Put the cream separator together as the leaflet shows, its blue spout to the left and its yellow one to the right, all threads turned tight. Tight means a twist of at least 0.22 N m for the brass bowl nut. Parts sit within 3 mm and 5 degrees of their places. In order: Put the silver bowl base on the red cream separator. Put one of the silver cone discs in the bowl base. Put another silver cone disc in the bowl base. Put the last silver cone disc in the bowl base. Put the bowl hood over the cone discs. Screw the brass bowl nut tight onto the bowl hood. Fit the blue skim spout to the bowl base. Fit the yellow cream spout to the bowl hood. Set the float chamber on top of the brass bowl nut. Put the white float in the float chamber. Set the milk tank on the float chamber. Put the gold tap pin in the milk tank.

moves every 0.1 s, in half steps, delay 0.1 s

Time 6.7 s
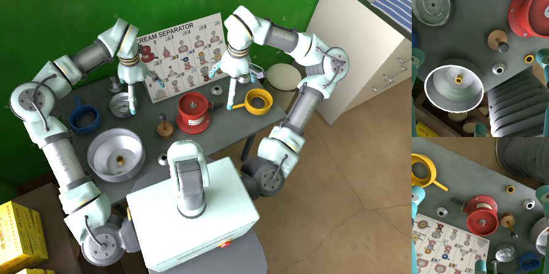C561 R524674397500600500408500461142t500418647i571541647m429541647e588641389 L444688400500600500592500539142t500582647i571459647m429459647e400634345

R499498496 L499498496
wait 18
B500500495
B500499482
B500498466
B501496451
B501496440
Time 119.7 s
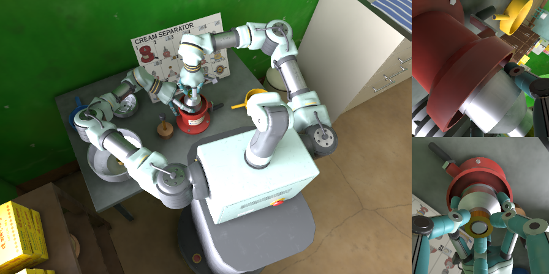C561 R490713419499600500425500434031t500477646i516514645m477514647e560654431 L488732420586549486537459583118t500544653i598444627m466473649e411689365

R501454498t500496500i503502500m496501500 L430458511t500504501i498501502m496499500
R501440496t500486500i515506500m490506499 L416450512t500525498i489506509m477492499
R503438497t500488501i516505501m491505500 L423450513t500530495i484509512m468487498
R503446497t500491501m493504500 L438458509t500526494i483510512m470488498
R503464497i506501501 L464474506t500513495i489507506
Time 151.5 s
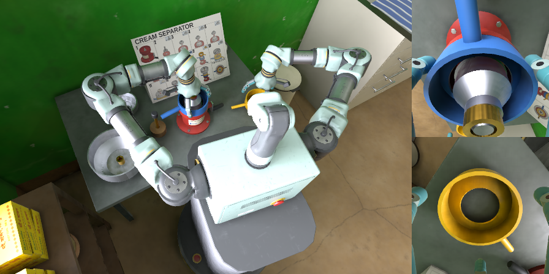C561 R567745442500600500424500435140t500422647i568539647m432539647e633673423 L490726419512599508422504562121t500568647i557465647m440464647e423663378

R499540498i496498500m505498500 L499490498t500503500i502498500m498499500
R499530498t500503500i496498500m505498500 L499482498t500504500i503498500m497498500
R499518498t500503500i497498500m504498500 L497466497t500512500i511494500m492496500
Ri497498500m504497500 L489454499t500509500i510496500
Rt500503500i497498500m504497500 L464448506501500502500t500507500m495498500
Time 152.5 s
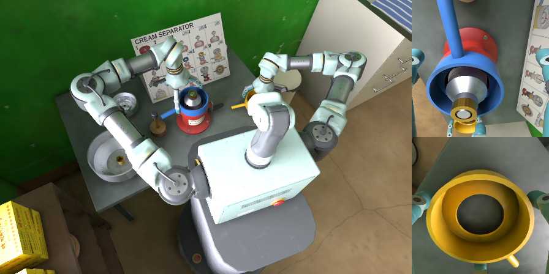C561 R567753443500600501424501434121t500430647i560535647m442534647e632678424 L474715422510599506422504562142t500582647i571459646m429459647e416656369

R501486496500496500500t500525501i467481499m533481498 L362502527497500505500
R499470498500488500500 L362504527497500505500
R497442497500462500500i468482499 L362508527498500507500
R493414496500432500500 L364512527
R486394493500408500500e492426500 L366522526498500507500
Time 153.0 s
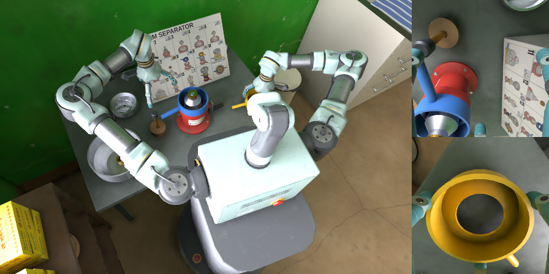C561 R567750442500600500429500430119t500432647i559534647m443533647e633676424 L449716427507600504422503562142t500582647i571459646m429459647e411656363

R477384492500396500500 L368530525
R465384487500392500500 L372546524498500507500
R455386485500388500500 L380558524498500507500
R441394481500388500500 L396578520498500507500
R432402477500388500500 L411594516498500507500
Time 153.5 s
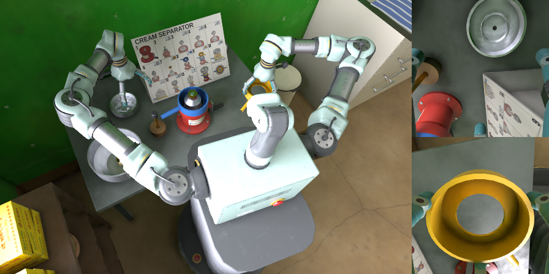C561 R560726441499600501498501400118t500432647i559534647m443533647e628658424 L421725433504600502422502562142t500582647i571459646m429459647e409662362

R420414474500388500500 L435602512
R412422472499388498500 L458598507499500504500
R404432468499388498500 L478578502
R398442468500388500500 L492552500
R395452466498388501500 L498526499501500502500
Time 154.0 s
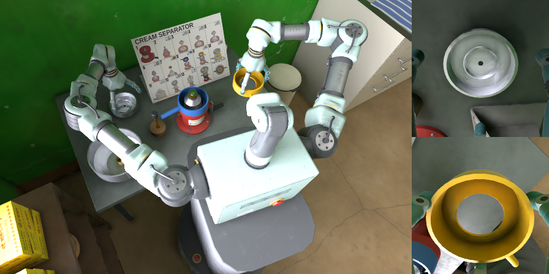C561 R545711436500600500563500422118t500432647i559534647m443533647e615647427 L410743435501600500422501562142t500582647i571459646m429459647e410671365

R393458465498388501500
R391464465500388500500
R389468464501388502500
R387472464501388502500
R387474464501388502500
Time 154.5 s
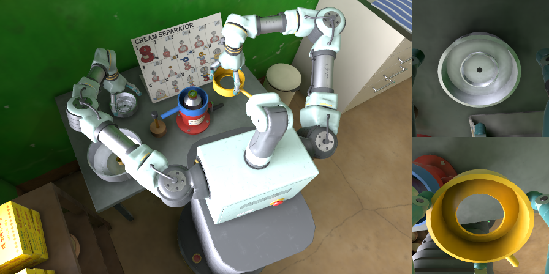C561 R524703430501600500599499489118t500432647i559534647m443533647e594639429 L409746435500600500422500562142t500582647i571459646m429459647e410673365

R387478464500388500500
R389480464500388500500
R391486465500392500500
R400492467499400502500
R425500475499426502500
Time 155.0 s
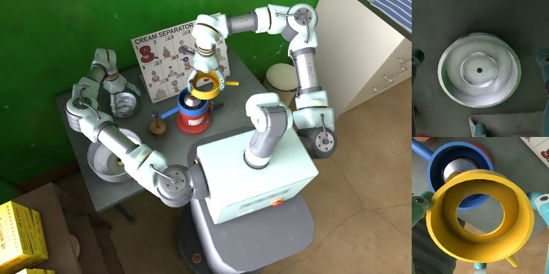C561 R501699423501600500578499562118t500432647i559534647m443533647e570635426 L409746435500600500422500562142t500582647i571459646m429459647e410673365

R452508484501454502500
hold
R493504496
hold
hold
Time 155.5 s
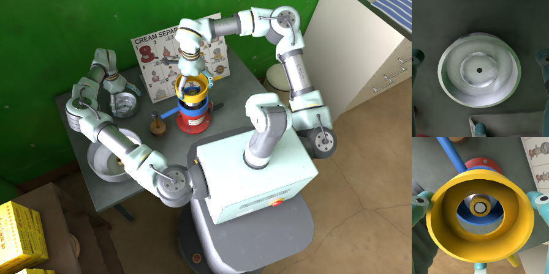C561 R490700419501600500553500585118t500432647i559534647m443533647e560636424 L409746435500600500422500562142t500582647i571459646m429459647e410673365

hold
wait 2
R506498498 L505496496
R508498498
hold
hold
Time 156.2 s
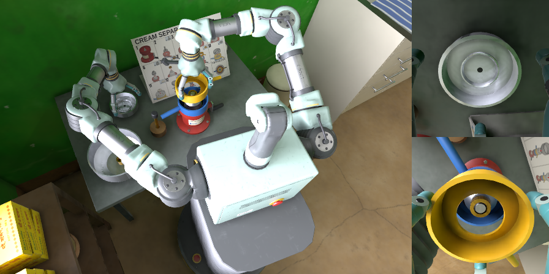C561 R490701419500600500553500585118t500432647i559534647m443533647e560636424 L409746435501600500422500562142t500582647i571459646m429459647e410673365

hold
R504510499
R506524500498500501500
R506538500
R506542500
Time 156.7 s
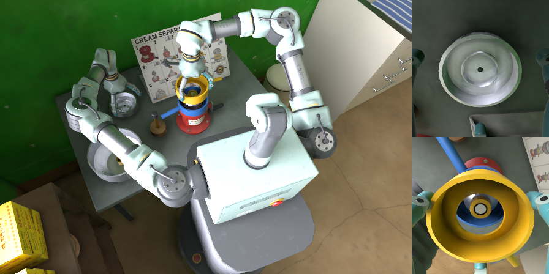C561 R490703419500600499553500585118t500432647i559534647m443533647e560637424 L409746435500600501422500562142t500582647i571459646m429459647e410673365

R504546499
R503546497i467482499m531480498
R503538497501500502500
R503528497
R504516499
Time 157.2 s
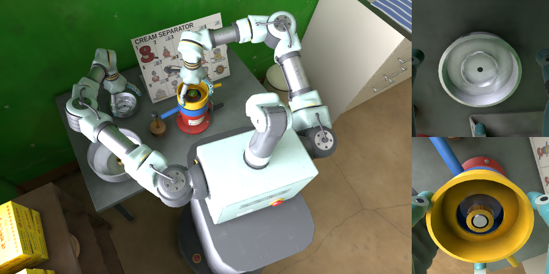C561 R491712419500600499553501585118t500432647i558534647m443533647e560643427 L409746435500600500422500562142t500582647i571459646m429459647e410673365

hold
hold
hold
Rt500518501i476486501m524485500 L504508499t500496499i496502500m504502500
Rt500506501i492495501m508495501 L504522499t500495499i496503500
R501496498t500499500i501500500m499500500 L504536499i496503500m504502500
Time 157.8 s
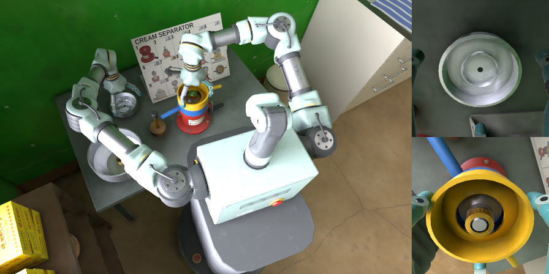C561 R491714419500600499553501585119t500431647i559534647m443533647e561644428 L409747435500600501422500562142t500580647i569460647m431460647e410674365

R501494498t500498500i502501500m498501500 L504542499498498501500t500496500i496503500m503502500
R501488498t500497500i503502500m497501500 L504536499t500496500i496502500m504502500
R504480499t500496500i503502500m497502500 L503528497i496502500m503502500
R506464500500502500500t500490500i509505500m490506500 L503514497501500502500t500497500i496502500m503502500
R515450502500506500500 Lt500497500i496502500m503502500
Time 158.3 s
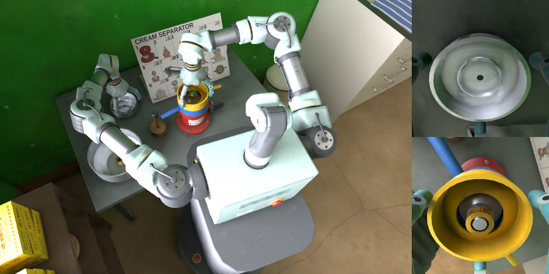C561 R491713419500600499553501585127t500427647i562536647m439534647e560644427 L410754435501600500421501562130t500573646i563464647m437463647e411678367

R541440514500516500500 Lt500497500i496502500m503502500
R574438528500528500500 L501498498t500497500i501500500m503502500
R605444542500538500500 Lt500497500m503502500
R623450547500544500500 Lt500501500i499501500m501500500
R632458551500546500500t500501500 Lt500492502i486508502m512507502
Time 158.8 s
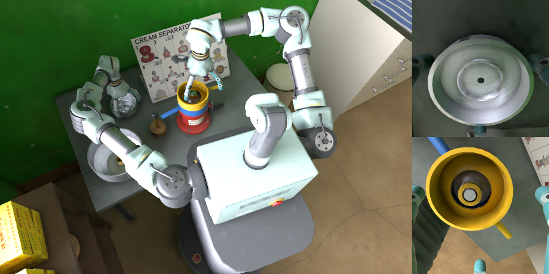C561 R500702423500600499563501578142t500418647i570541647m430540647e571637427 L410755435500600500421500562124t500570646i561465647m440465647e411678367

R636462552500546500500 Lt500482502i473515501m524514501
R636466552499546498500 L501488498t500474501i467519499m532519499
R637468554499546498500 L503476497
R639470553499546498500 L506450498
R639472553499546498500 L510424499
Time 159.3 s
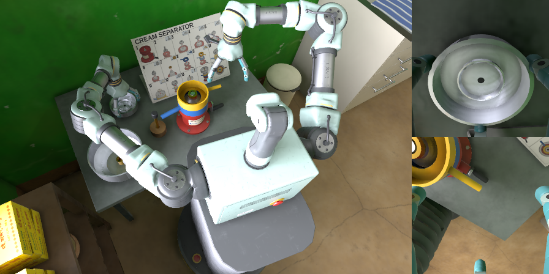C561 R529694436499600499586501551142t500419647i570541647m430540647e602634425 L410754435500600500421500562119t500568647i558467647m442466647e411677366

R638474552500546500500 L521394501
R638474552502546499500 L533378499
R639476553501546498500 L552372500
R639476553501546498500 L567376503
R637478554499546498500 L582384505
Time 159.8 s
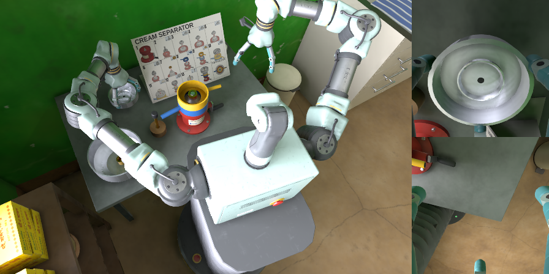C561 R556689447499600500598501521142t500419647i570541647m430540647e623635418 L415733436500600500421500562119t500568647i558467647m442466647e411664365

R637482554499544498500 L595394505
R628488550499542498500 L605404507
R615496543501538498500e545508475 L614414506m531520500
R583504531502528499500 L620422507
R553508519502516499500 L624432508
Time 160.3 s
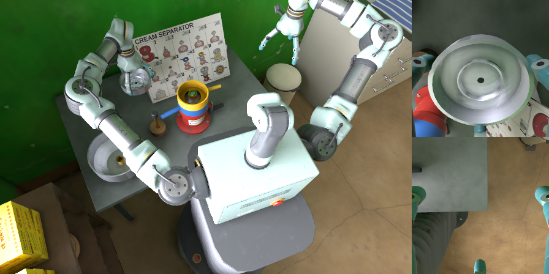C561 R580687457500600499600500494142t500419647i570541647m430540647e634637412 L433715438499600500421500562119t500568647i558467647m442466647e417654369

R525508508 L628440507
L631446508
L633452507
L635458507
L636460506
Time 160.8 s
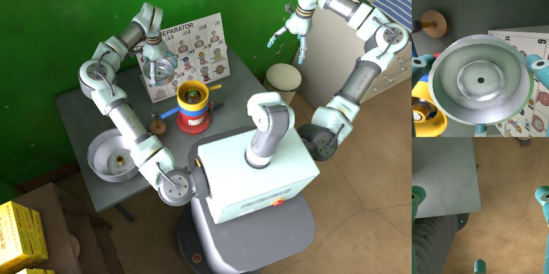C561 R587689460500600500599500487142t500419647i570541647m430540647e637639411 L459703440499600500421500562119t500568647i558467647m442467647e428646377

R499496496 L637464508
L637466508
L637468508
L636470506
L637474508
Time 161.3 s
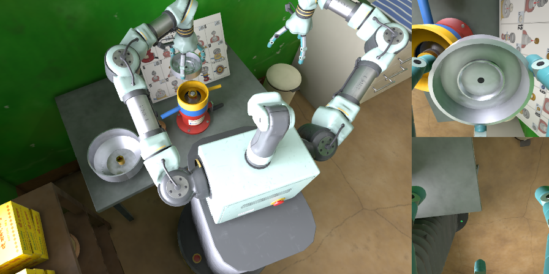C561 R587689460500600500599500487142t500419647i570541647m430540647e637639411 L486696443499600500421500562119t500568647i558467647m442467647e445641386

L637482508
L635490507
L619506505
L599518504
L563524502i470520499m531520499
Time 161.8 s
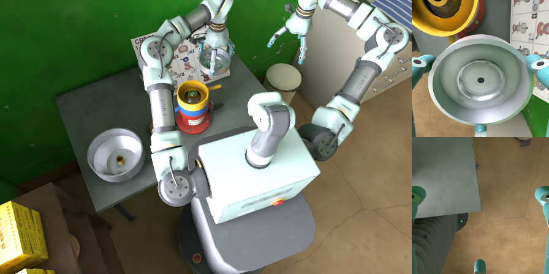C561 R587689460500600500599500487142t500419647i570541647m430540647e637638411 L514693446499600499421500562119t500568647i558467647m441467647e468640392

L533522499
L512514497
hold
hold
hold
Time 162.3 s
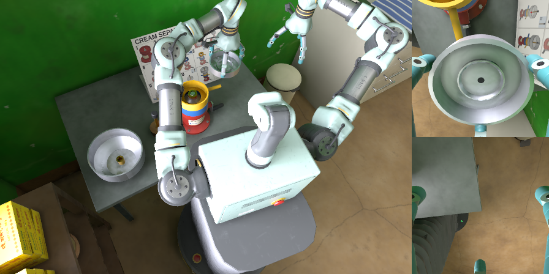C561 R587689460500600500599500487142t500419647i570541647m430540647e637638411 L522697446500600500421500562119t500568647i558467647m442467647e474643395

hold
hold
hold
R495496497 L495498495
hold
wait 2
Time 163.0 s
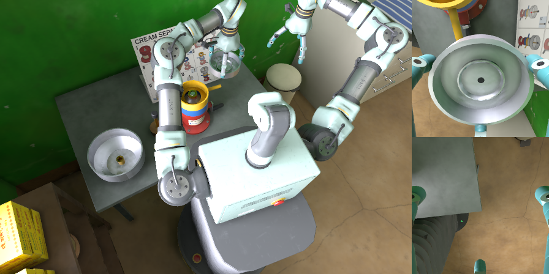C561 R586689460500600500599500487142t500419647i570541647m430540647e637638411 L522698446500600500421500562119t500568647i558467647m442467647e474643395

R499496496
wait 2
B500499502
B498495510
B496488521
B495482532
B494476541
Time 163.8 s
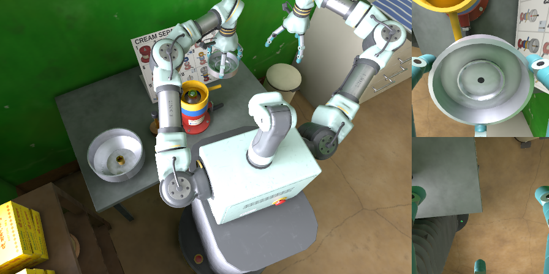C561 R584688462500600500599500490142t500419647i570541647m430540647e636638414 L520698446500600500420500559119t500568647i558467647m442467647e474643393

B492471551
B491466559
B490462567
B490459572
B489457577
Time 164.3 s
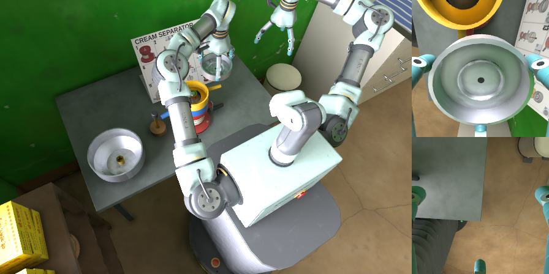C561 R572688470500600500600500509142t500419647i570541647m430540647e632638434 L512698442500600500409500542119t500568647i558467647m442467647e477643381

Lt499476501m530521499 B489455579
R499498496 B489454581
B489454581
B489455579
B490458575
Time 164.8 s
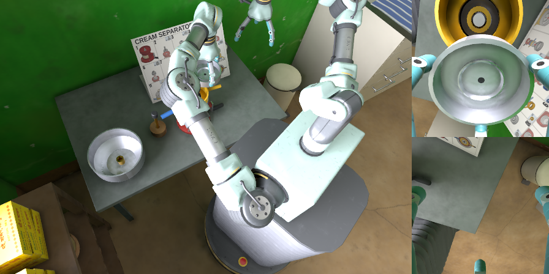C561 R551689478500600500593500538142t500419647i570541647m430540647e618638460 L502698434500600500401500514119t500568647i558467647m441467647e486643365

B490461570
B491464563
B492468556
B493473547
B494479538
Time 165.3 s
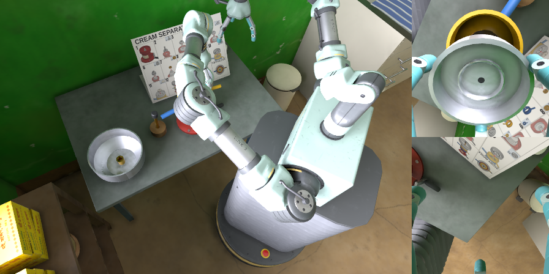C561 R531689480500600500580500560142t500419647i570541647m430540647e601638479 L494698424500600500401500489119t500568647i558467647m441467647e496643354

B495485527
L500496494t499476501m531520499 B497491516
Lt499476501i471520499
Lt499476501
Lt499476501
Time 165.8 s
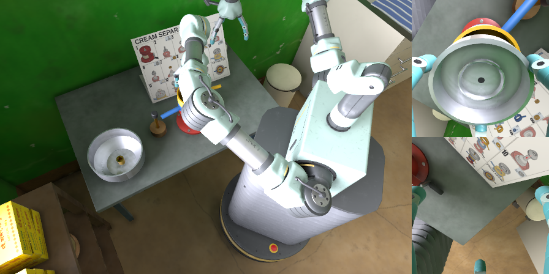C561 R524689479500600500575500567142t500419647i570541647m430540647e594638485 L493698421500600500402500481119t500568647i558467647m441467647e500643350

Lt499476501i471519499
Lt499476501
Lt499476501
Lt499476501
Lt499476501
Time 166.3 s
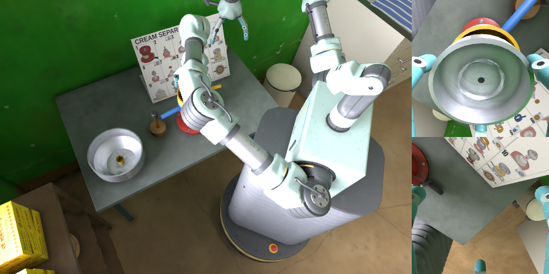C561 R524689479500600500575500566142t500419647i570541647m430540647e594638485 L493698421500600499402500481119t500568647i558467647m441467647e501643351

Lt499476501
Lt499476501
Lt499476501
Lt499476501
Lt499476501
Lt499476501
L496500493t499476501i472519499
L490506486t499476501m531521499
